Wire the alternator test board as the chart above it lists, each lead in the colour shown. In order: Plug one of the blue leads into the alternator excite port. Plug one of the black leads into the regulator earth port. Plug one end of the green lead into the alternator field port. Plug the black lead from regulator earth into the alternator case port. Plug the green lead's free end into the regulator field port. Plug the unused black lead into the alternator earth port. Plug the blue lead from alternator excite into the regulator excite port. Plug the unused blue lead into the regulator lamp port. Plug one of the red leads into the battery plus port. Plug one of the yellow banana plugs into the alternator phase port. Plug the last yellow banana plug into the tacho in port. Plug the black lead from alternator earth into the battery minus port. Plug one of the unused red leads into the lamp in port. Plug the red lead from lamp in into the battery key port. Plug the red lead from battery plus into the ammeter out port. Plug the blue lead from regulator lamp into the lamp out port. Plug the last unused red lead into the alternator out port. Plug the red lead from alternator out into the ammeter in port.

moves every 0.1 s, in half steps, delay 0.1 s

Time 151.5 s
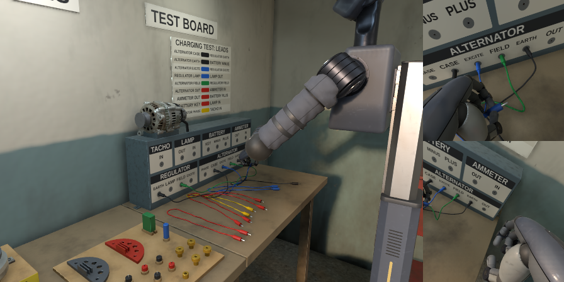C512 R613564617487598483420500561009t518530607i518564608m506544574r490540566l478539559e720516602 L547602578526593525591485461000t518464606i518443609m507455562r490457556l478459551e540554476

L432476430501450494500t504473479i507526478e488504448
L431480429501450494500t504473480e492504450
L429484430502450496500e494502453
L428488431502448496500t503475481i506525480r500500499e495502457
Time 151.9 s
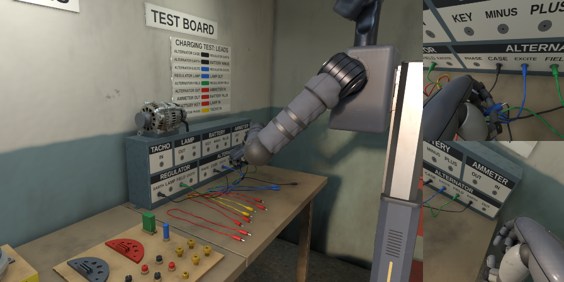C512 R613564617487598483420500561009t518530607i518564608m506544574r490540566l478539559e720516602 L532597563518592536598482496000t518463606i518443609m507455562r490457556l478459551e538555465

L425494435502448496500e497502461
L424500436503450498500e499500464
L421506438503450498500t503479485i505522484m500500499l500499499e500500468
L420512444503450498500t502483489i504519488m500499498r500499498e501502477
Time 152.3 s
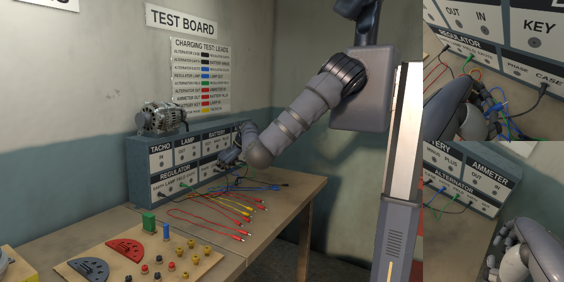C512 R613564617487598483421500561009t518530607i518564608m506544574r490540566l478539559e720516602 L515597550505590543592479533000t518463606i518443609m507455562r490457556l478458551e537555457

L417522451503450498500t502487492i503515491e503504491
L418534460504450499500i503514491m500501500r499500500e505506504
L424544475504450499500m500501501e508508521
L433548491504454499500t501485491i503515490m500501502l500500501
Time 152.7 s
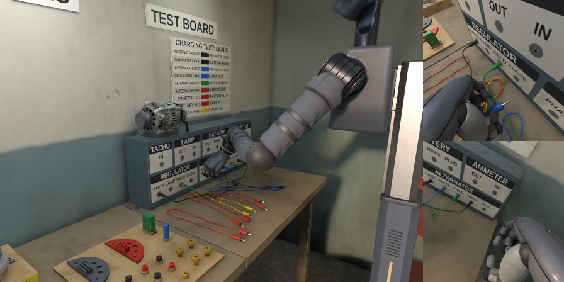C512 R613564617487598483421500561009t518530607i518564608m506544574r490540566l478539559e720516602 L497604541490589545573476563000t518464606i518443609m507455561r489456555l478458550e539556458

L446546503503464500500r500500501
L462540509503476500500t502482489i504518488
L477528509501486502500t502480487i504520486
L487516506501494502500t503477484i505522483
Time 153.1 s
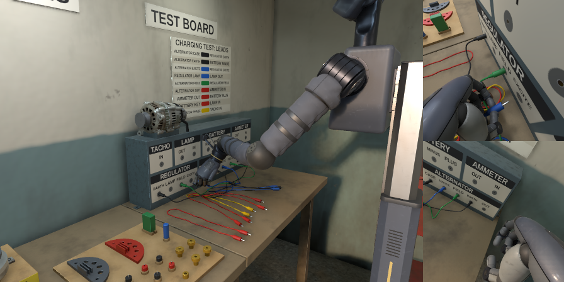C512 R613564617487598483421500561009t518530607i518564608m506544574r490540566l478539559e720516602 L487612543481588544559474576000t518464606i518443609m507455563r490457556l477458551e540557466

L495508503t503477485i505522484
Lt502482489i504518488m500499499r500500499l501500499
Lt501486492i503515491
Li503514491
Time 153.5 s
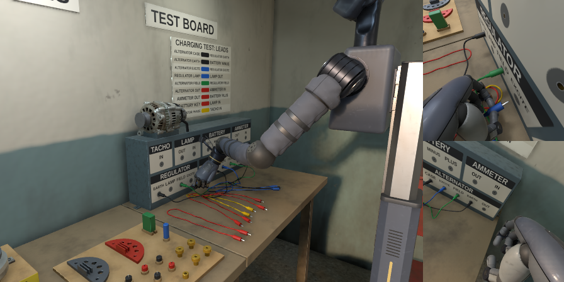C512 R613564617487598483421500561009t518530607i518564608m506544574r490540566l478539559e720516602 L487613543481588544559474577000t518464606i519443609m507454562r490457555l478458550e541557467

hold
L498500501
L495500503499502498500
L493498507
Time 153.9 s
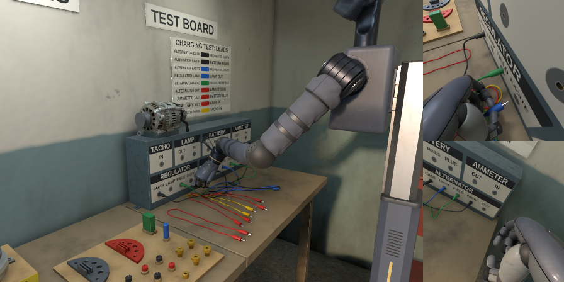C512 R613564617487598483421500561009t518530607i518564608m506544574r490540566l478539559e720516602 L486613544481588544559474576000t518464606i518443609m507454562r490457555l478458550e540557468

L493498507
L493500507500502500500m500501501r500500501l500501501
L492500506
L493498505
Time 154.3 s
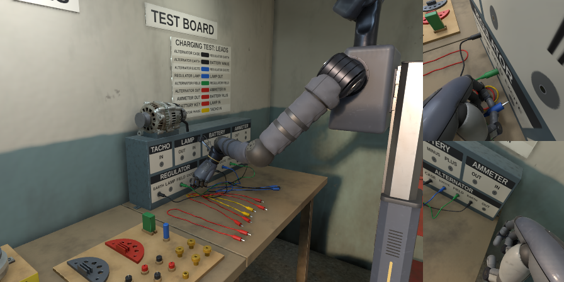C512 R613564617487598483421500561009t518530607i518564608m506544574r490540566l478539559e720516602 L485613545482588544560474576000t518464606i518443609m507455562r490457556l478458551e540556470

L493496505501500502500
L494494502502498503500
L493494500502498503500
L493492500502500503500t502485491i504515490
